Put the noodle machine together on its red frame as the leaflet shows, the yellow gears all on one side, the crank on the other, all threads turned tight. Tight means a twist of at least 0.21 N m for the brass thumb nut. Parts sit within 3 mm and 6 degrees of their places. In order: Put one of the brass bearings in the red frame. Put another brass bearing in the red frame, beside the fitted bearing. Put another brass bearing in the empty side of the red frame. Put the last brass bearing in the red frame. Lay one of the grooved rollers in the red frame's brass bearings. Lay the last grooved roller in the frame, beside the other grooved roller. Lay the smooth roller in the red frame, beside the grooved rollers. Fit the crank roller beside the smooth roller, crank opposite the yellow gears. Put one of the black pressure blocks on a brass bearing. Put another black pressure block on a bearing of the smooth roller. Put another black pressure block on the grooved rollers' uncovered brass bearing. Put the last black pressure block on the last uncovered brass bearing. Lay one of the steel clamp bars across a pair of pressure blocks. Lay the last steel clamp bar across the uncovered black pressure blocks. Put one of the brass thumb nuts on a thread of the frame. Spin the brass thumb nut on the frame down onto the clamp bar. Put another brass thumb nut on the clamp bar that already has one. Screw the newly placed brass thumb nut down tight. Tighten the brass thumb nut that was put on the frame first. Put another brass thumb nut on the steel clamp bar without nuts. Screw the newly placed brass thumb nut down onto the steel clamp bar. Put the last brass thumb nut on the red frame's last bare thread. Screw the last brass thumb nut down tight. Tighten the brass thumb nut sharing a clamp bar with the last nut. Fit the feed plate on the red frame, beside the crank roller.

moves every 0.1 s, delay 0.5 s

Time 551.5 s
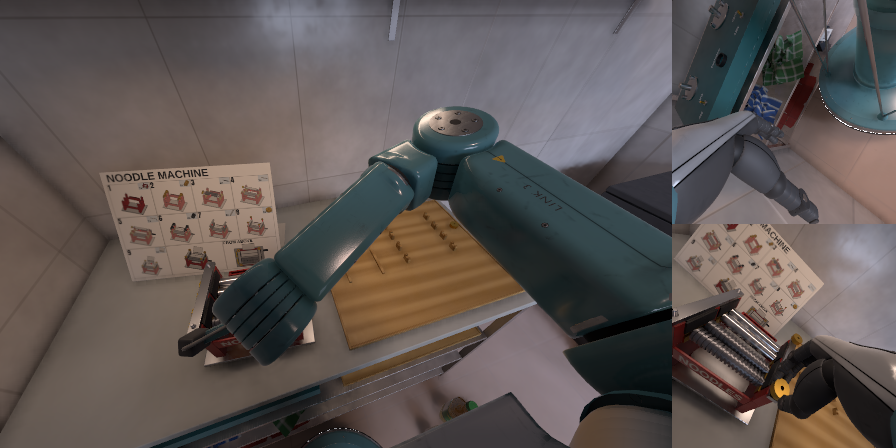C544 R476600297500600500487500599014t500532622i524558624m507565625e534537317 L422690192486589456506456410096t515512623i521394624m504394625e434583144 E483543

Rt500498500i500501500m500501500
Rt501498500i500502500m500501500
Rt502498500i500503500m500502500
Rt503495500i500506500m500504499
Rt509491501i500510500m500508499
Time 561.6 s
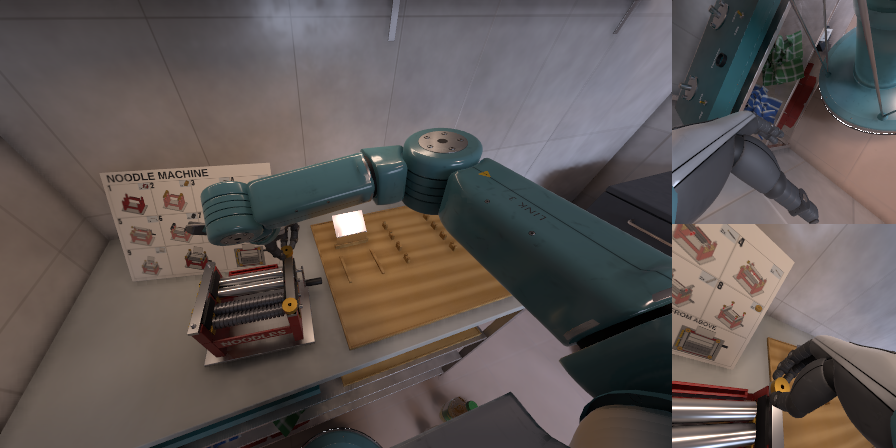C544 R469600330500600500532500595018t513531623i524561625m506566625e533543317 L422691192486589456506457410096t515512623i521394624m504394625e434583144 E483543

Ri499506500
Rt502497501m500501500
R501500500500497500500m500498500
R503500499500480500500
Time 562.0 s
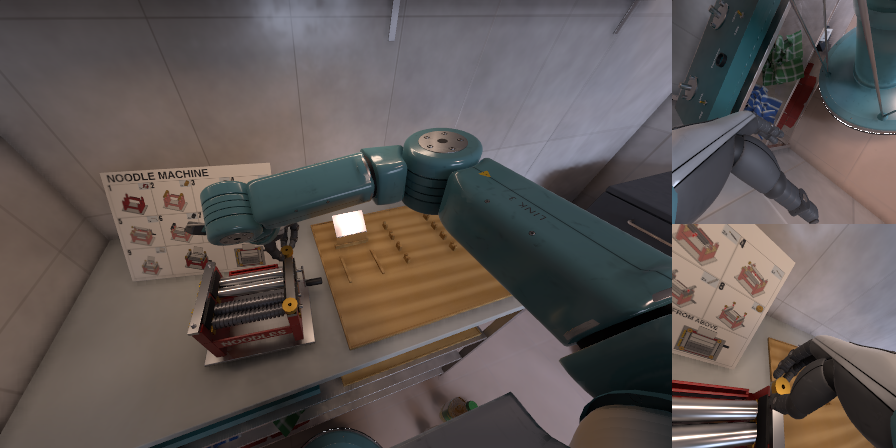C544 R469600330500600499531501595024t512528624i525564625m507570626e533543317 L422691192486589456506457410096t515512623i521394624m504394625e434583144 E483543

R505500499500461500500e536491509
R505500499500452500500e546490509
R502500500500451500500e545494506
R500500500500451500500
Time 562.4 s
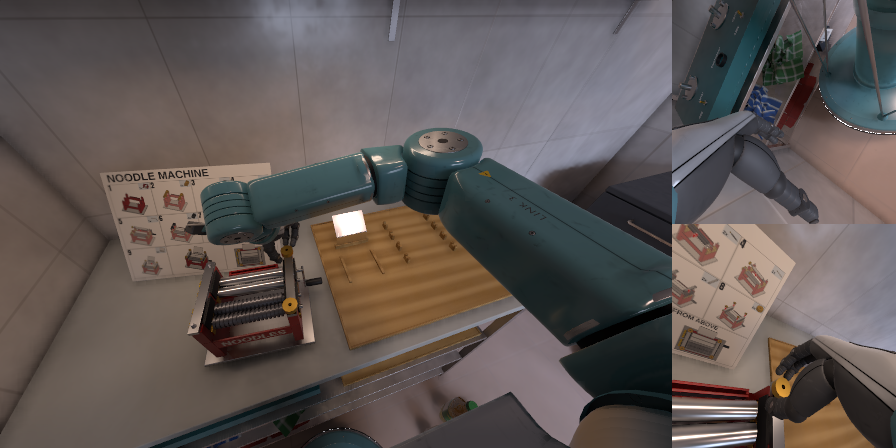C544 R469600330500600499531501595036t514522624i524572625m507574625e533543317 L422691192486589456506457410096t515512623i521394624m504394625e434583144 E483543

R500500500499450501500
R501500500499451501500e534498499
R501500501499453501500
R500499501500456501500e513493498
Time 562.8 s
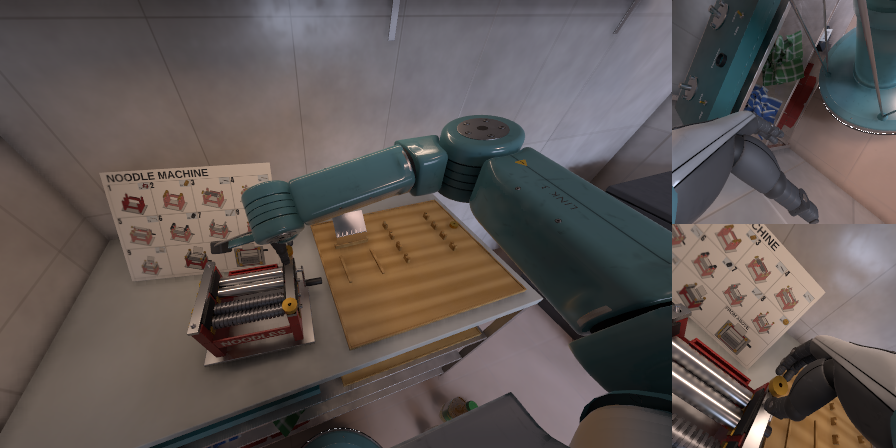C544 R470600329501600500475500597036t515522625i524572625m507572625e545540320 L422690192486589456506457410096t515512623i521394624m504394625e434582144 E483544

R499499502500460501500
R499499502500462501500
R499500501499461500500e493529502
R499500501500461500500t500502500i500498500m500499500
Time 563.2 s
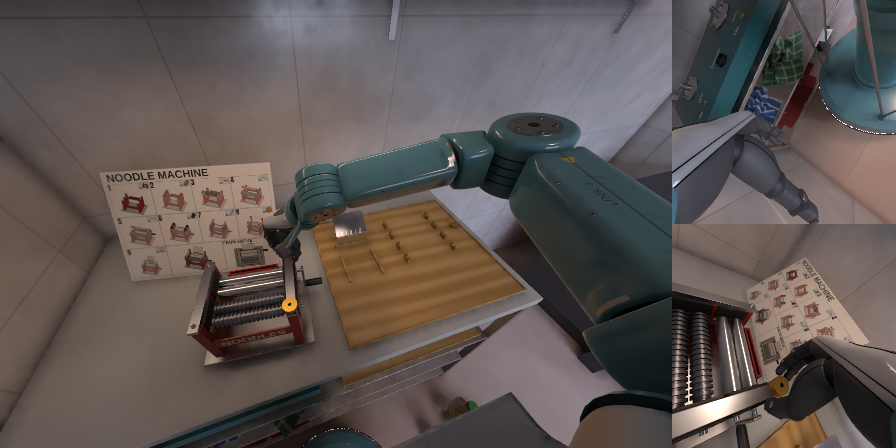C544 R471600329501600500417501556036t515522625i524572625m507572625e561539320 L422690192486589456506457410096t515512623i521394624m504394625e434582144 E483543

R500501499500473501500t500508500i500493500m500493500
R500499499500489501500t500513500i500488500m500488500
Rt500512500i500488500m500488500
Rt500502499i500500499m500501499
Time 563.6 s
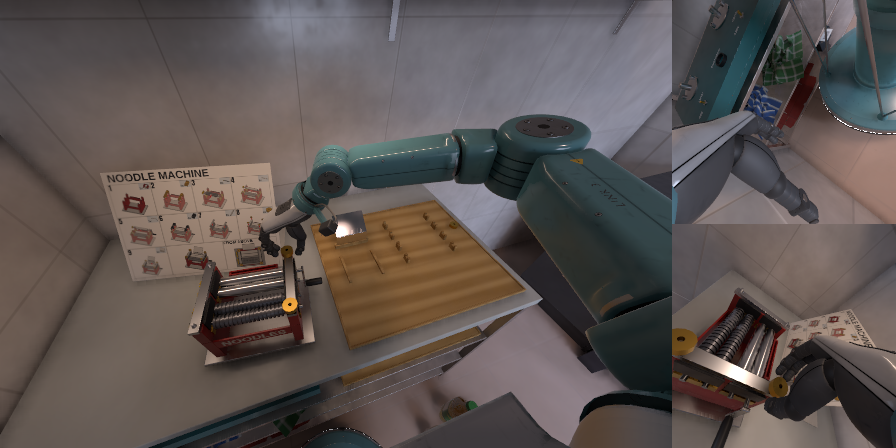C544 R471600330501600501400501500036t515522625i524572625m507572625e565540320 L422691192486589456506457410096t515512623i521394624m504394625e434583145 E483543

Rt501507497i499501499m499499498
Rt502513495i499498498m499496497
Rt501510497i499497499m500496498
R499500500500501500500
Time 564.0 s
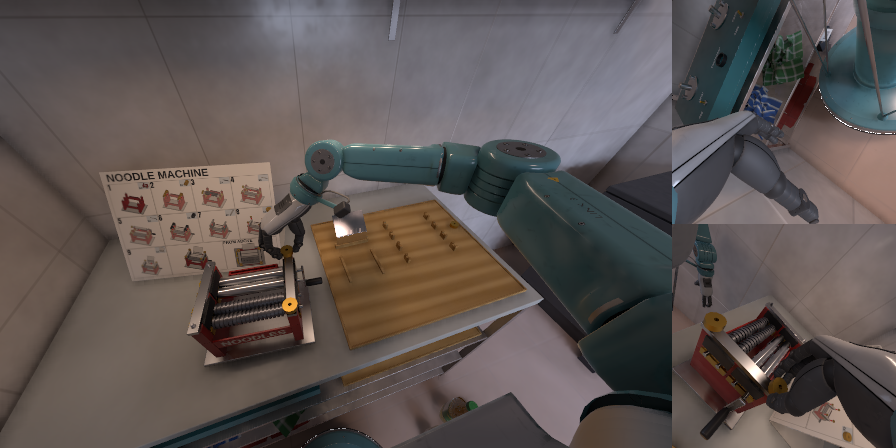C544 R471600330500600500405500469021t515528625i524563626m507565626e561548320 L422690192486589456506457410096t515512623i521394624m504394625e434582144 E483543

R499500500500513499500t501508498
R500500501500529499500t501510497
R500499500501538500500t501509498
R500500500501539501500e509490499
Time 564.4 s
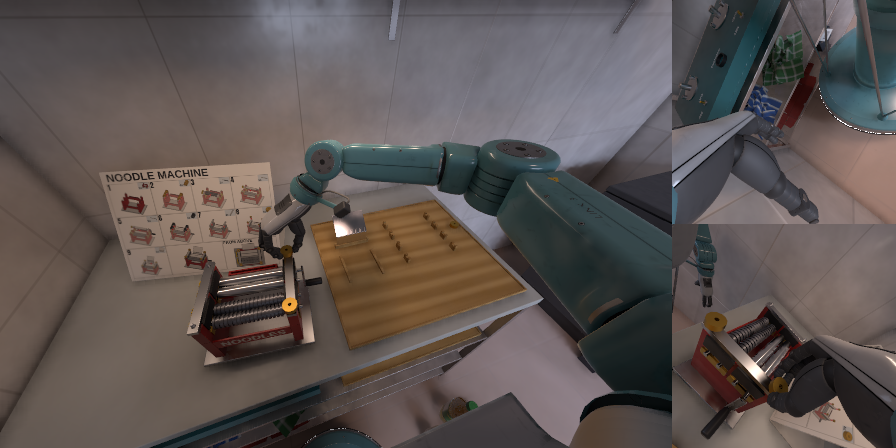C544 R471600329500600500405500469020t515529624i524564625m506566625e561548320 L422690192486589456506457410096t515512623i521394624m504394625e434582144 E483543

R500500500500539501500t501510498i499496499m500495499
R500500500499542500500t502512496i499495498m499494498
R500500500500546500500t502511497i499495499
R500500500500549500500t502507498i500496499m500495498
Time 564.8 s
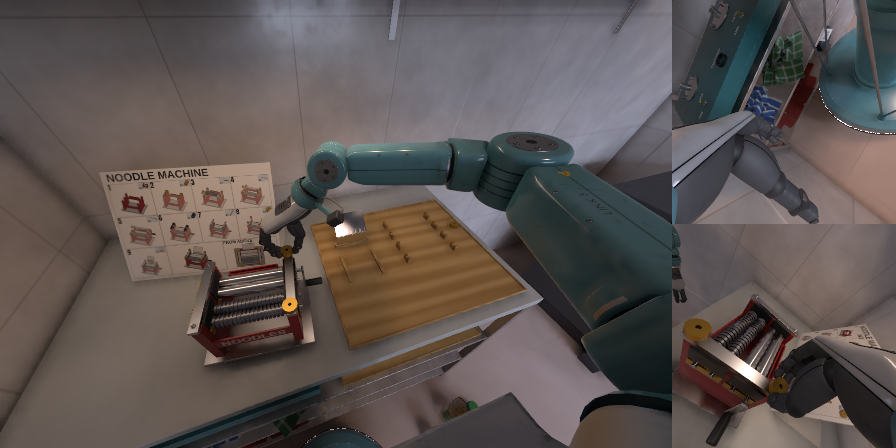C544 R471600330501600500400501497021t515529624i523564625m507566625e564545320 L422690192486589456506457410096t515512623i521394624m504394625e434582144 E483543

R500499500500551500500t502509498m500494498
R500499500500551500500t502507498m500495498
R499500500500551500500t502509497e455502496
R500500500500551500500t503510497i498494498m500494498
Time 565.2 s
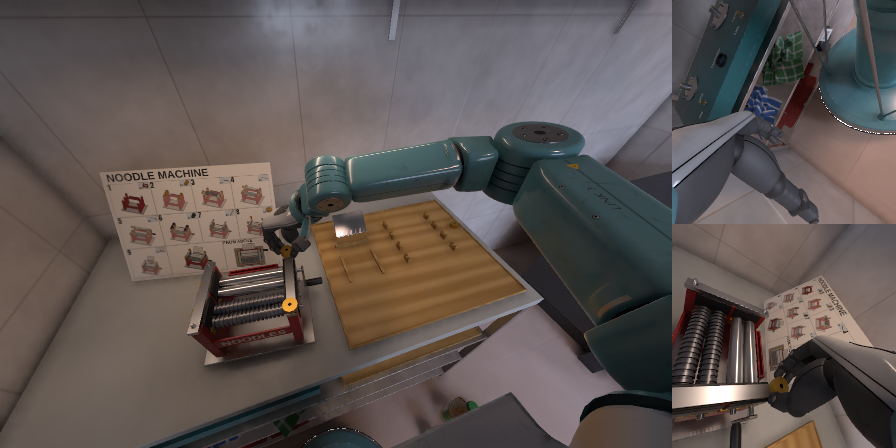C544 R471600329501600500411501546020t514530624i524564625m506567625e564542320 L422690192486589456506457410096t515512623i521394624m504394625e434582144 E483543

R500500499500551499500t503511497e454499490
R500500499500550499500t503509498i498495499e456488488
R500499499500550499500t503510497e459490486
R501499499500538499500i498494498
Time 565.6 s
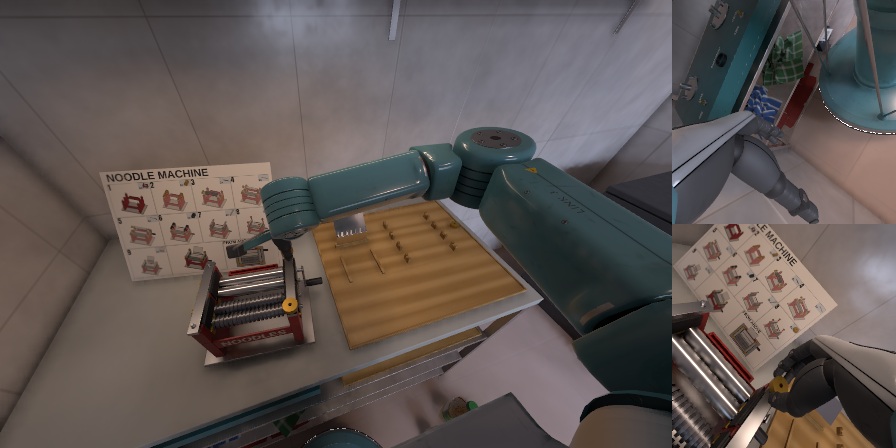C544 R470600329500600499474501597020t514530624i525564625m506566625e551544320 L422690192486589456506456410096t515512623i521394624m504394625e434582144 E483544

R501499498500518499500t504511497i498493498
R501499498500504500500
hold
Rt503510498
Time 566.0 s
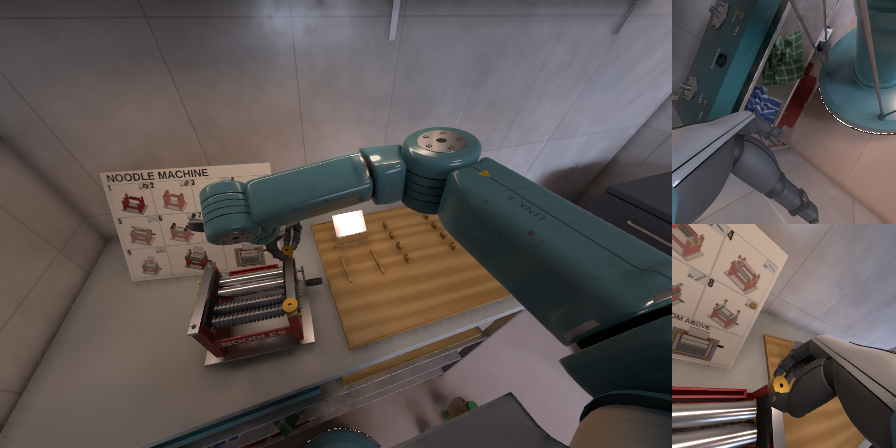C544 R470600330500600499546501589020t514530624i524565625m506566625e532543317 L422690192486589456506456410096t515512623i521394624m504394625e434582144 E483543

Rt501505499i499496499m500498499
Rt500499500i501500500m500501500
Ri500501500
Rt500498500i500501500m500501500
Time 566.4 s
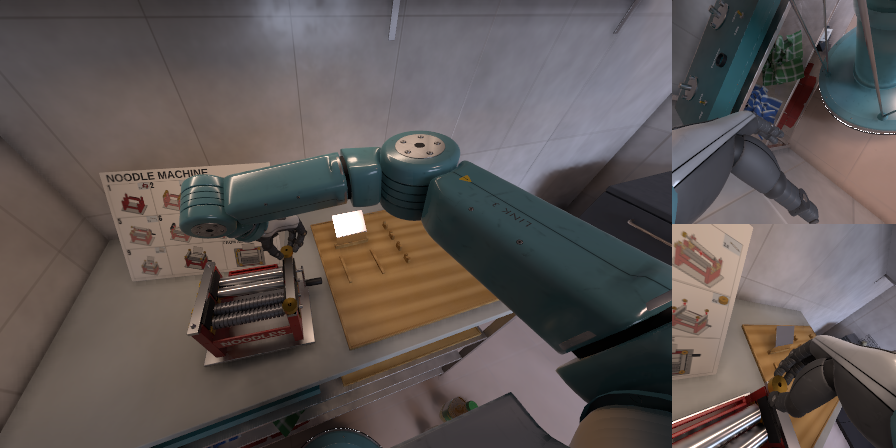C544 R470600329500600500567500574020t515531624i524566625m506565624e525543314 L422690192486589456506456410096t515512623i521394624m504394625e434582144 E483543

Rt500498500i499502500m500502500
Rt500496500i499503500m500503500
Rt500495500i500504499m500505500
Rt501495500m500503500
Ri500501500
hold
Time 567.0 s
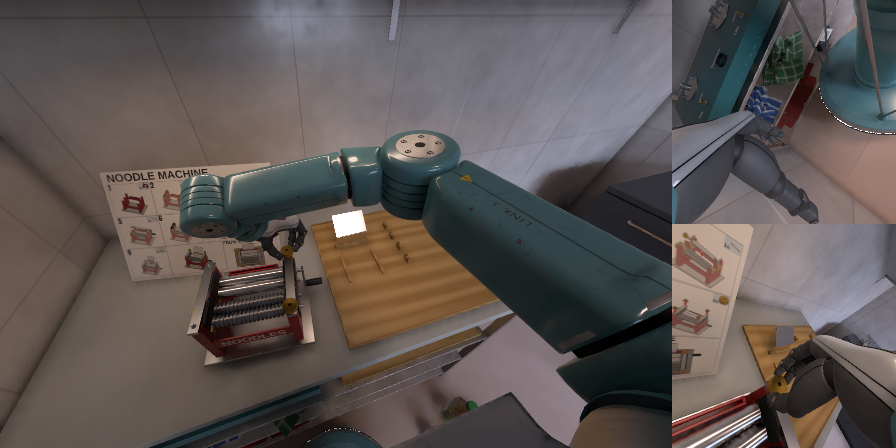C544 R470600329500600500567500574023t515529624i524568626m506567625e525543314 L422690192486589456506457410096t515512623i521394624m504394625e434583144 E483543

R500500501500487500500e508487503
R500500501500466500500e522479508
R501500500500452500500
R502500499499448500500
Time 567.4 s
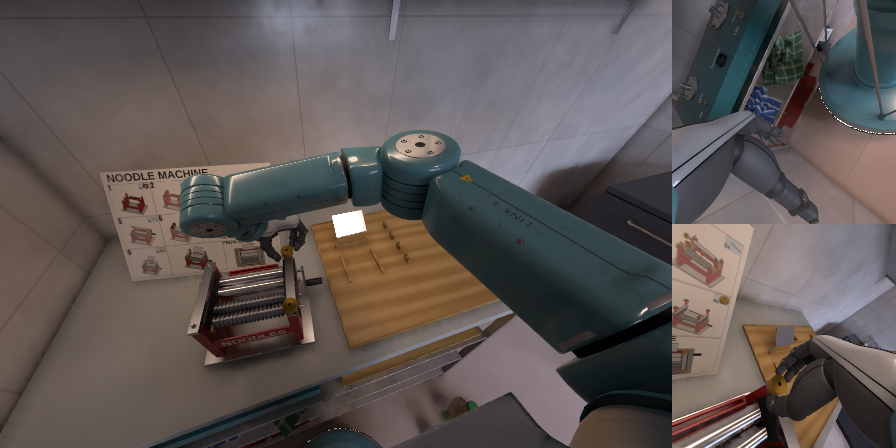C544 R470600329500600500567500575031t514525624i524571625m506571625e525543314 L422690192486589456506457410096t515512623i521394624m504394625e434583144 E483543

R501500500499448500500
R500500501500448500500
R501500500500448501500
R501500500499448501500e545499502
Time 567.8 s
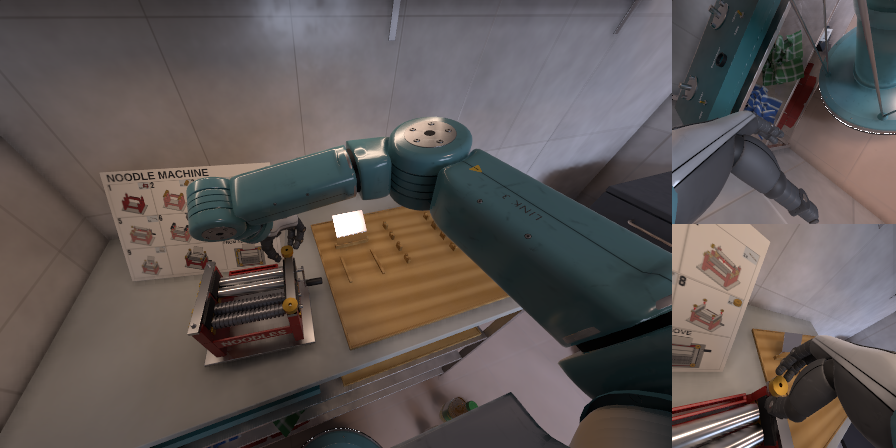C544 R470600329500600500548500588034t515523624i524572625m506571625e529538315 L422690192486589456506457410096t515512623i521394624m504394625e434582144 E483544

R501500501499450501500
R500499501499454500500
R500499502500462501500t500502501i500497500m500498501e515497498
R499499502500478501500t500508501i500491500m500492501
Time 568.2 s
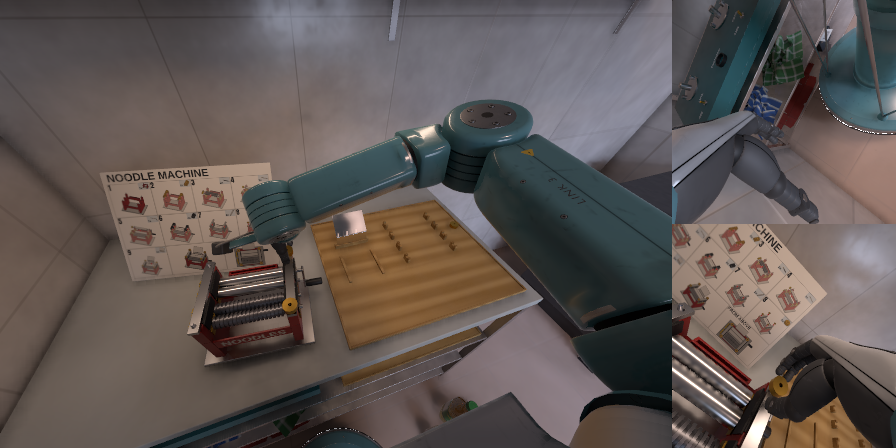C544 R470600329501600500482501598034t515523624i524572625m506571625e547536320 L422690192486589456506457410096t515512623i521394624m504394625e434583144 E483543

Rt500511500i500488500m500488500
R500501500499499500500t500510500
Rt500503498i500500499m500499498
R501501500t501509497i499500498m500497497
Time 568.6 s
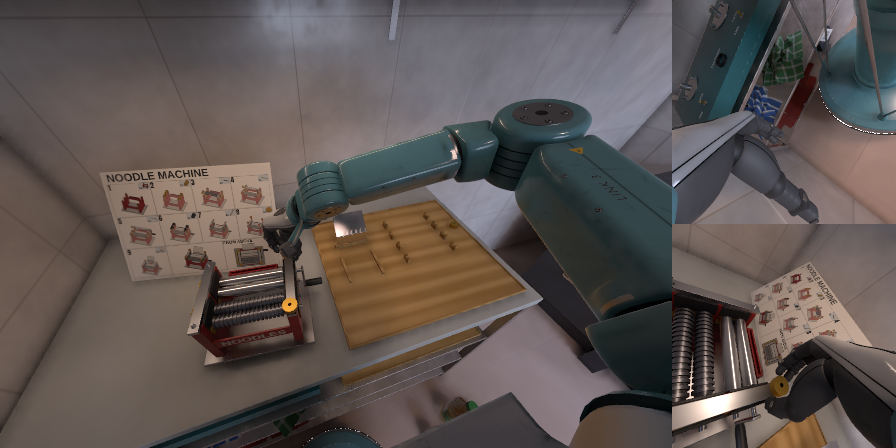C544 R471600329502600500415501553034t515523624i524572625m506571625e562536320 L422690192486589456506457410096t515512623i521394624m504394625e434582144 E483543

Rt501514495i499496497m499494496
Rt501512496i499495498
R500500500500504500500t501512497i499494499m500492498
R500500500500521500500e497511502
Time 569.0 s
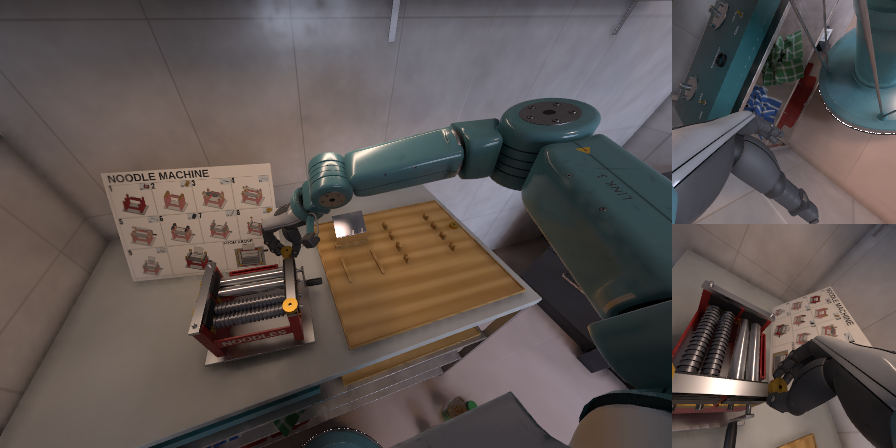C544 R470601330501600500406500535020t515529625i524563626m507565627e564535320 L422691192486589456506457410096t515512623i521394624m504394625e434583145 E483543

R500500500500538500500
R500500500500547500500m499491497
R500500501501548500500
R500500500501548500500e462500499
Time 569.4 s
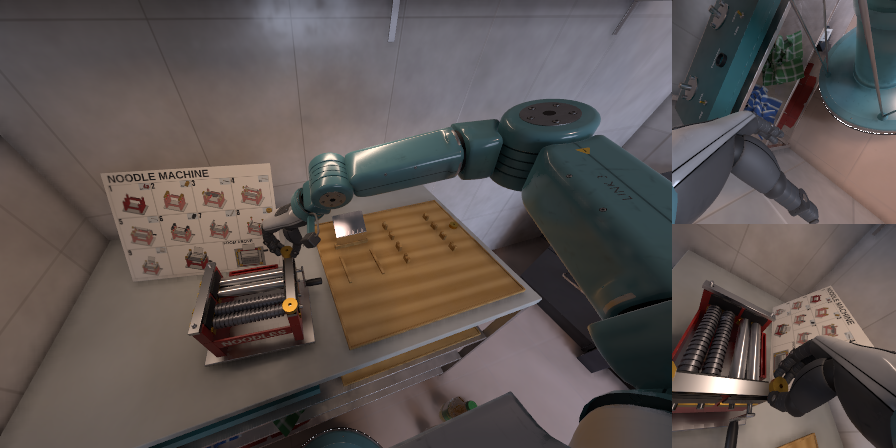C544 R471601330501600500406501535019t515531624i524564625m506566625e564536320 L422691192486589456506457410096t515512623i521394624m504394625e434583145 E483543

R500500500500548500500t506512497
R501500500500548499500e457501494
R501500500500547499500e456499491
R501500500500547499500
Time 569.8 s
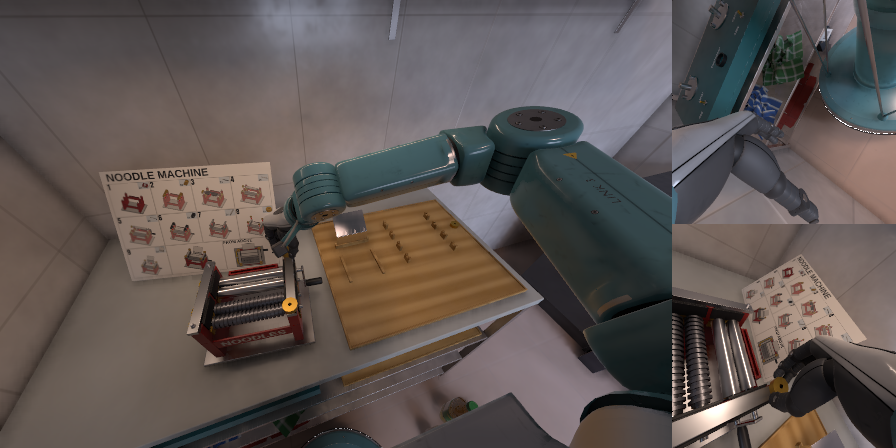C544 R471600329501600499432501573020t513530624i524563625m507567626e559538320 L422690192486589456506457410096t515512623i521394624m504394625e434582144 E483544

R502500499500543500500e465497489
R502500499500527500500t508512496
Ri498492498
hold
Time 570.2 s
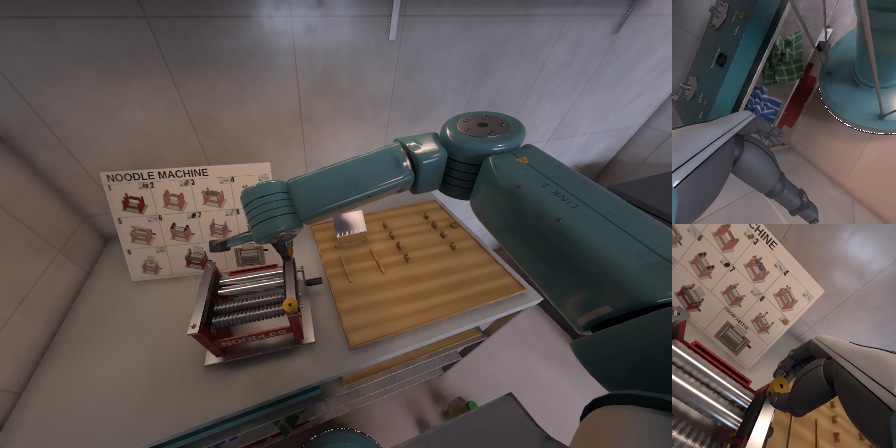C544 R470600329500600499495501600019t512531624i524563625m506566626e543539319 L422690192486589456506456410096t515512623i521394624m504394625e434582144 E483544

hold
hold
Rt508512497m500494497
Rt504506499i499496499m500497499
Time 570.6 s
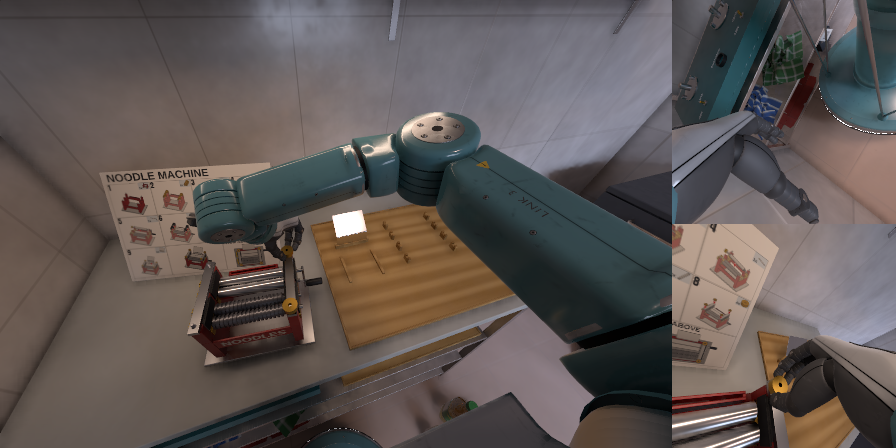C544 R470600329500600499547501588019t512531624i524565625m506565625e529538315 L422691192486589456506457410096t515512623i521394624m504394625e434583144 E483543

Rt499500500i500501500m500500501
Rt500499500m500501500
Rt501498500i500502500m500501500
Rt501498500i500502500m500502499
Rt500497500i500503500m500503500
Rt501495500i499505499m500506499
Rt502495501i499504500m500504500
Rm500502500
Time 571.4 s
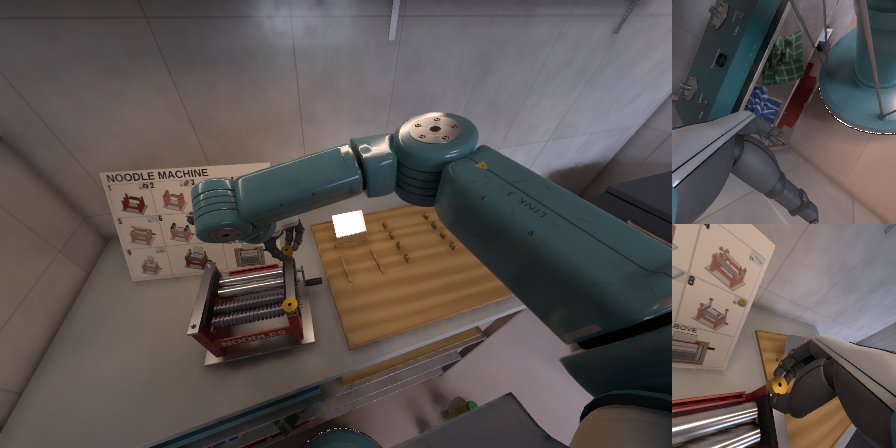C544 R470600329500600499550501586022t512529624i525566626m506567626e529538315 L422690192486589456506457410096t515512623i521394624m504394625e434583144 E483543

hold
R500500500500487500500t501499500
R500500500500466500500e524488507
R501499500500453500500
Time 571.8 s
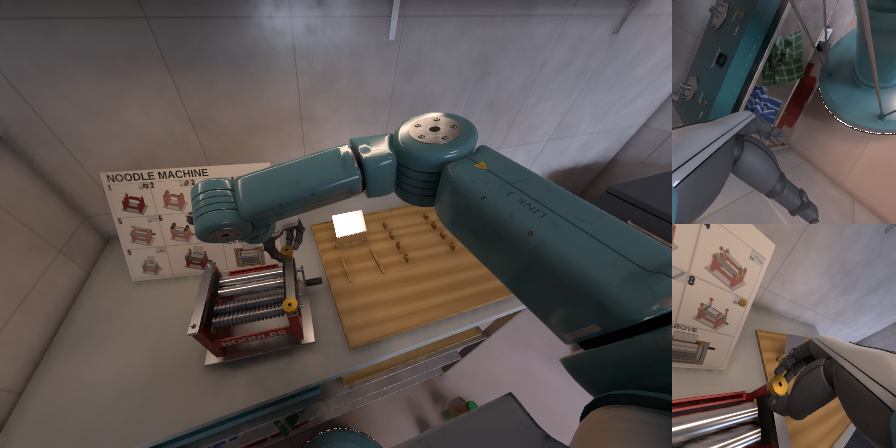C544 R470600329500600499550501586029t512526624i524570625m506570625e529538315 L422690192486589456506457410096t515512623i521394624m504394625e434583144 E483543

R502499500500449500500t500501500i500498500
R501500500500462500500t500507500i500492500m500494500
R500500500500482500500t500513500i500487500m500488500
R500500500t500512500i500487500m500488500
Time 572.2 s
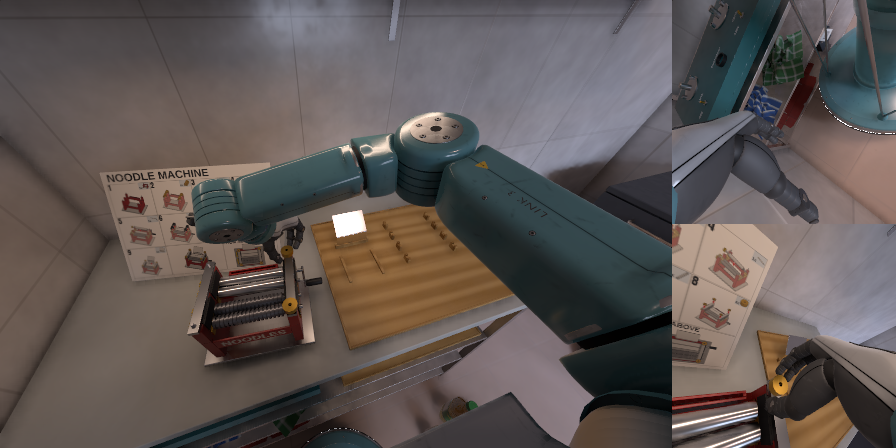C544 R470600329500600499544501590035t514522625i524572626m506572625e530538316 L422691192486589456506457410096t515512623i521394624m504394625e434583144 E483543

R500500500t501500499i500498499m500500499
Rt502512495i498494496m500496496
Rt503524490i497488494m499490494
Rt503530488i497484494m499486494
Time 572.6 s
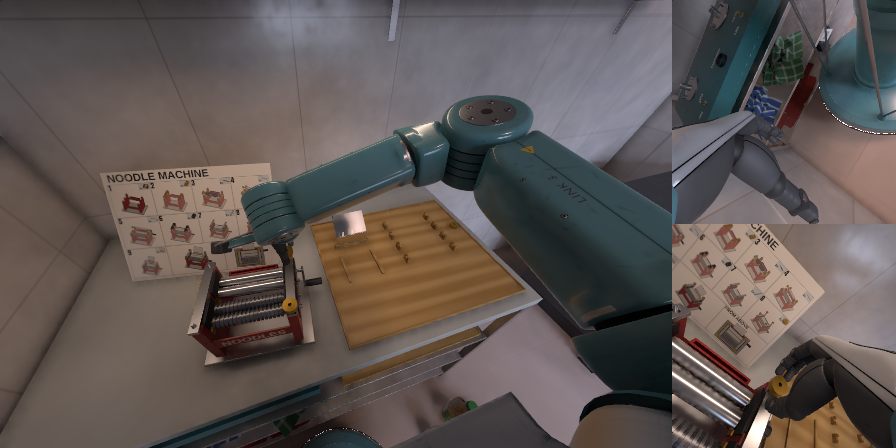C544 R470600329501600500485500599034t515523625i524571626m506572625e545535319 L422691192486589456506457410096t515512623i521394624m504394625e434583145 E483543

Rt503528489
R500499500500511500500i498483495m500486495
R499499500500528500500t502528488e475501496
R498499500500539500500
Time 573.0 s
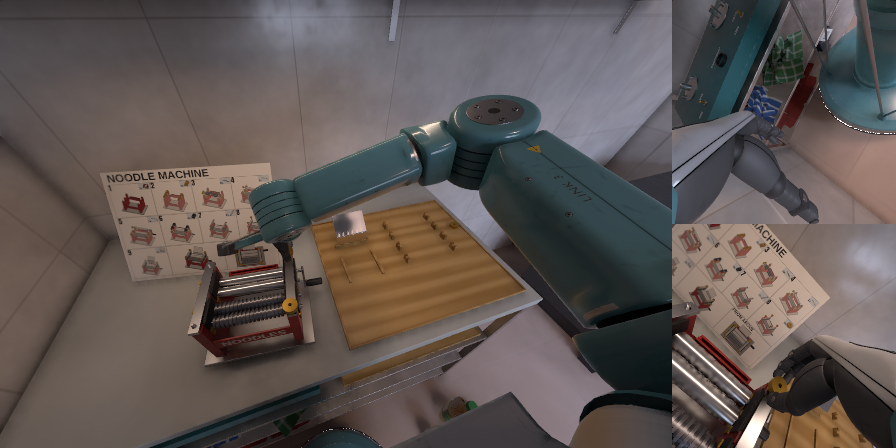C544 R471600329501600500476501597021t515530624i524565626m506566625e546535319 L422691192486589456506457410096t515512623i521394624m504394625e434583144 E483543

R498499501500542500500
R499499501500542500500t509528488i497488495m498483493e463507489
R499499502501542500500t513528488
R499499502501532499500e477513491
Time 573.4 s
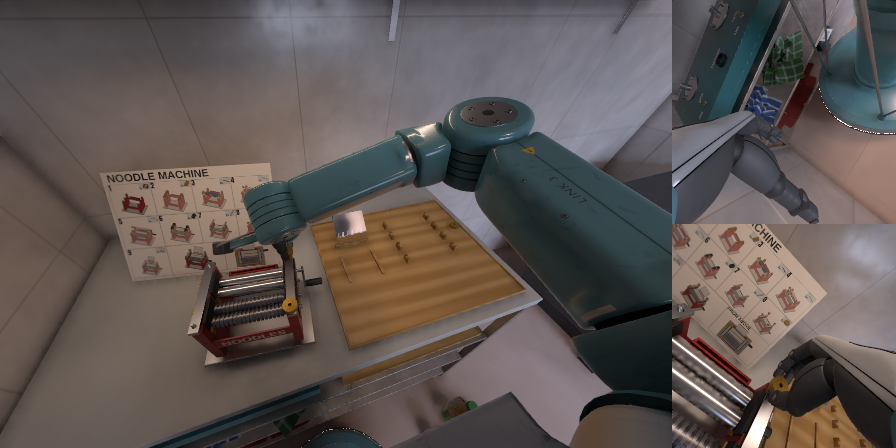C544 R470601329500600499488501599018t514532624i525563625m507566625e545535319 L422691192486589456506457410096t515512623i521394624m504394625e434583144 E483543

R500499501500515500500t517527489m499482492
R501499500500504500500
Rt519527489
Rt517526489m500483492
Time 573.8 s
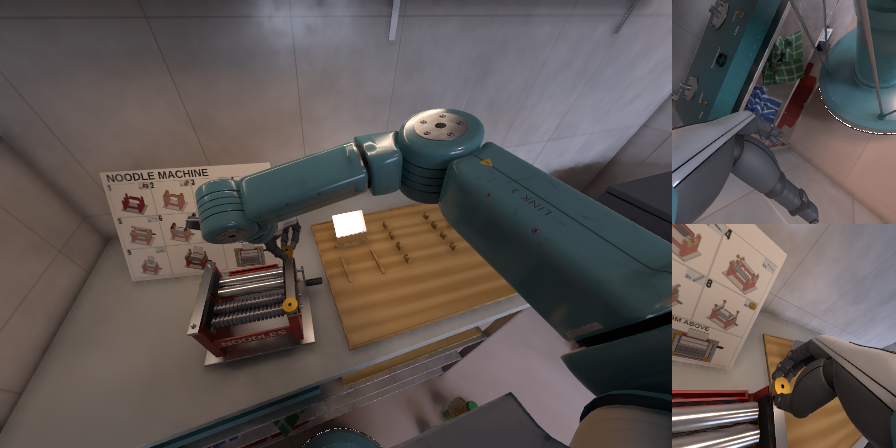C544 R469600330500600499547501588015t505533622i525559624m506567625e530538316 L422690192486589456506456410096t515512623i521394624m504394625e434583144 E483543

Rt509513497i498495499m500491497
Rt499500500i500499500m499500500
Rt499499500i500501500m499501500
Rt500499500m500501500
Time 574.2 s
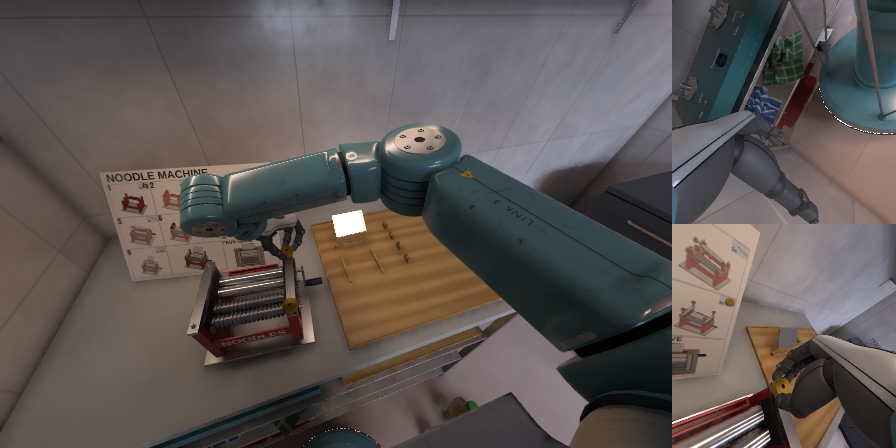C544 R469600330500600500565500576014t505533622i525558624m506567625e524541313 L422690192486589456506457410096t515512623i521394624m504394625e434582144 E483543

Rt501499500i500502500m500502500
Rt501497500i500503500m500503500
Rt506490501i500510500m500506500
R500500500t508491501i500512500m501504499
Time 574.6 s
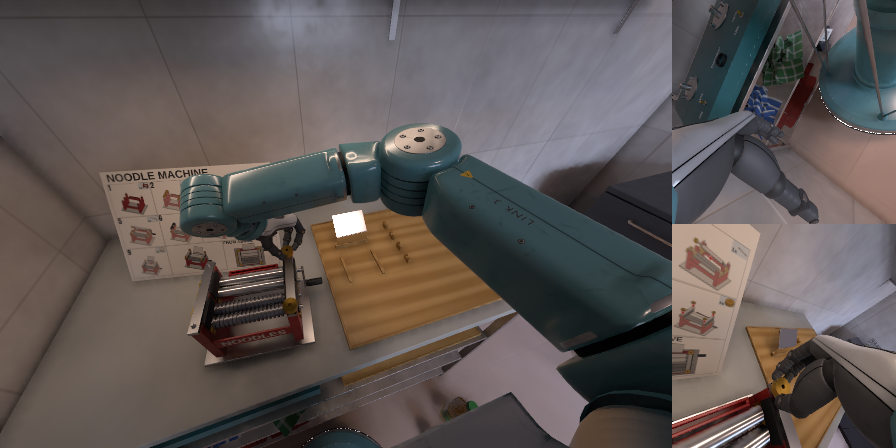C544 R469600330500600500564500576017t504532623i526559625m506568626e524541313 L422690192486589456506457410096t515512623i521394624m504394625e434582144 E483543

Rt508494501i498509500m501501499
Rt505499501i498503501m501498500
R501500499500489500500e506489502
R503500497500472500500t502500500e520481507
R504500497500460500500t501500500i500499500
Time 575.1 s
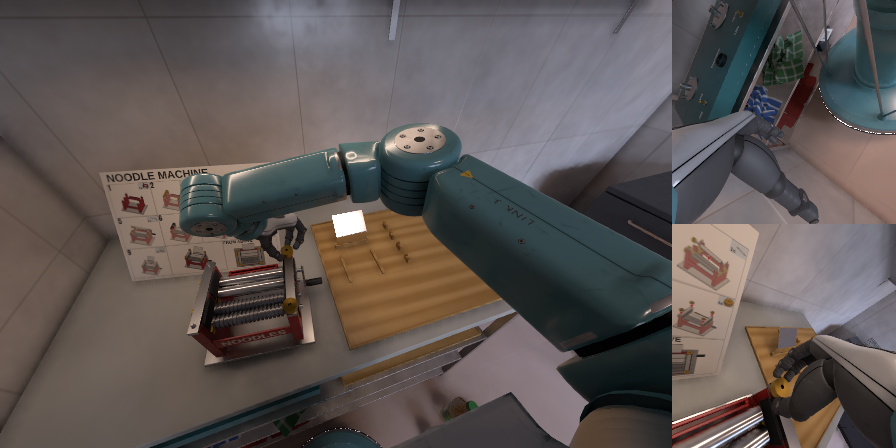C544 R469600330500600500565500576031t508525623i526567625m506574626e524541313 L422690192486589456506457410096t515512623i521394624m504394625e434582144 E483543

R503500499499457500500
R501500500499457500500
R501500500500458500500i500498500m500499500
R501499500500469501500t500506500i500493500m500493500
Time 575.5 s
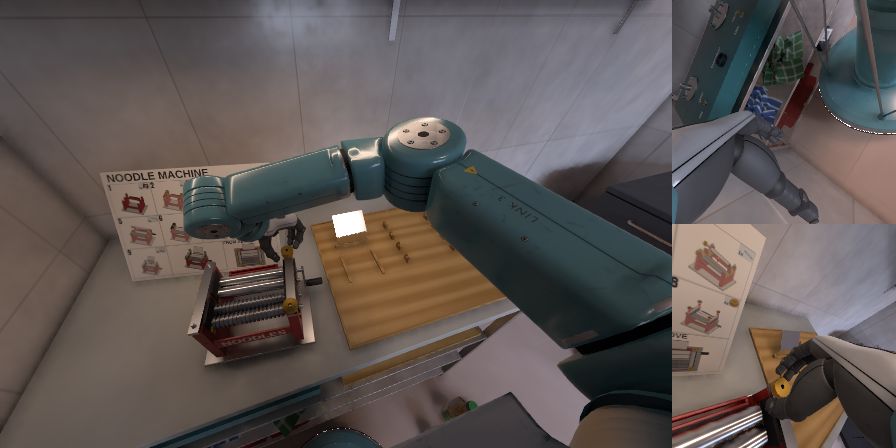C544 R469600330500600500560500580036t514522624i524573626m507573625e525539314 L422691192486589456506456410096t515512623i521394624m504394625e434583144 E483544

R500499500500486501500t500511500i500488500m500488500
Rt500512500i500487500m500487500
Rt500506500i499498499m500499499
R500501498499500500500t502508497i498495497m499496497
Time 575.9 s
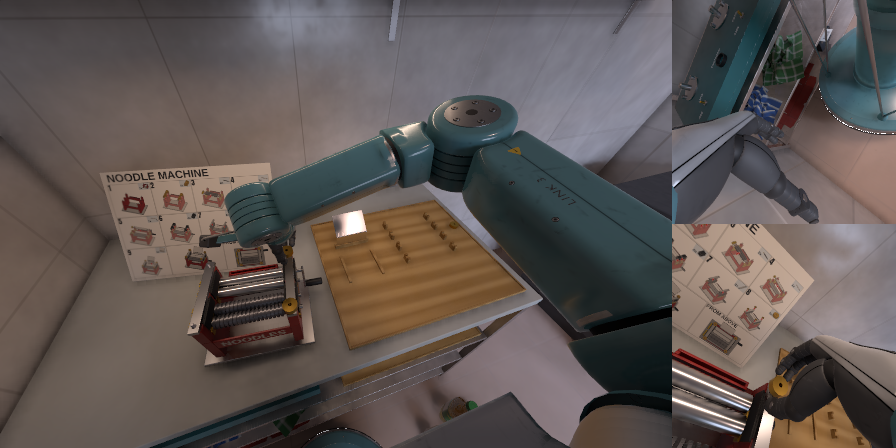C544 R470600329501600500495500600036t515522624i524572626m507572625e539534318 L422691192486589456506457410096t515512623i521394624m504394625e434583144 E483543

Rt503520492i498490495m499491494
Rt504529488i497483494m499484493
hold
R499500500500511500500i497482494m499484493
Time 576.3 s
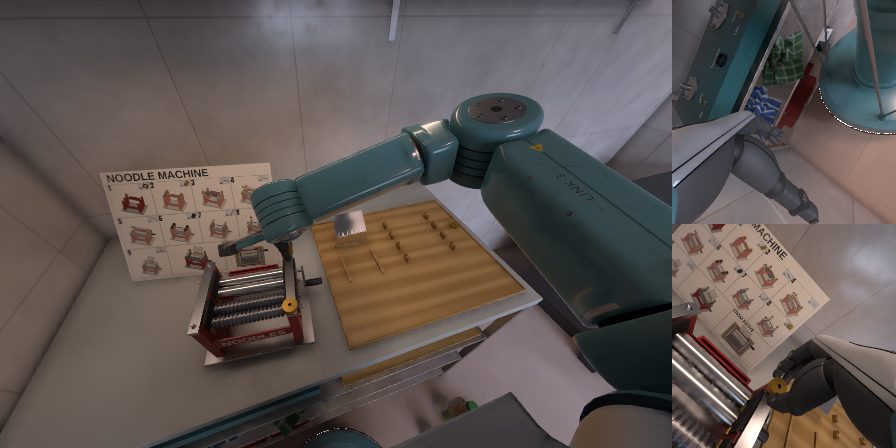C544 R470600330500600501475500597021t514528625i525563627m507564627e547534319 L422691192486589456506456410096t515512623i521394624m504394625e434583144 E483543

R498500500500528500500t504528488
R497500500500540500500e463504493
R497500500500543500500
R499499501500543500500t512529488i498487495
